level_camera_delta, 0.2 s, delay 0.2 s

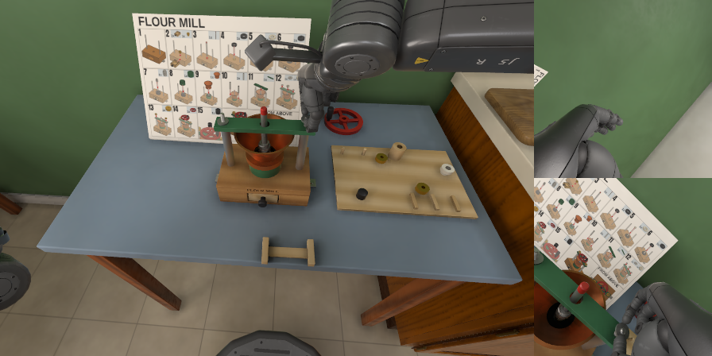R 72 301 369, 1 100 0, -7 0 100, 8, tips 18 30 107, 18 62 108, 6 45 65, -10 42 58, -22 42 52. L -423 169 203, 0 -100 0, 20 0 -98, 96, tips 15 11 123, 21 -104 125, 4 -105 125, -12 -105 122, -28 -103 103. Base. Head 4 45. Camera 1291, 0 79 62, 100 1 0

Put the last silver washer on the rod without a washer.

R500511500500500500492t500504498i500495498m500500500r500500500l500500500 Lt500500500i500500500m500499500l500500501 B500500500
